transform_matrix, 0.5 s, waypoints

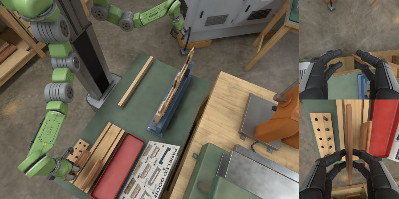R 386 -660 137, 12 -1 -99, 99 0 12, 9, tips 18 -13 145, 18 12 145, -18 12 145, -18 -13 146. L 496 389 170, 26 25 -93, 97 -7 25, 34, tips 18 25 147, 18 -25 146, -18 -25 146, -18 25 146. Base. Camera 712 -497 972, -19 38 -91, 88 47 1
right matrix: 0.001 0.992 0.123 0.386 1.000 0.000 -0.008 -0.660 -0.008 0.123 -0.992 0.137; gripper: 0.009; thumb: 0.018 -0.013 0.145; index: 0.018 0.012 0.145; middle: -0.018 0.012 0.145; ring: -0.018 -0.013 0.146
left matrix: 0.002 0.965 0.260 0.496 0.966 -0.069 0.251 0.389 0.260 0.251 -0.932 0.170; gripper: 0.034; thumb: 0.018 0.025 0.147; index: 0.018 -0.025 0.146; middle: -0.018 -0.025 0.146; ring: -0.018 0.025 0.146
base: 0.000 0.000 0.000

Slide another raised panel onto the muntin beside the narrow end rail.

right matrix: 0.002 0.994 0.113 0.468 1.000 -0.003 0.005 -0.495 0.005 0.113 -0.994 0.216; gripper: 0.000; thumb: 0.018 0.019 0.124; index: 0.018 -0.032 0.113; middle: -0.018 -0.033 0.112; ring: -0.018 0.032 0.113
left matrix: 0.002 0.966 0.260 0.496 0.966 -0.069 0.249 0.390 0.258 0.251 -0.933 0.170; middle: -0.018 -0.026 0.146; ring: -0.018 0.024 0.146
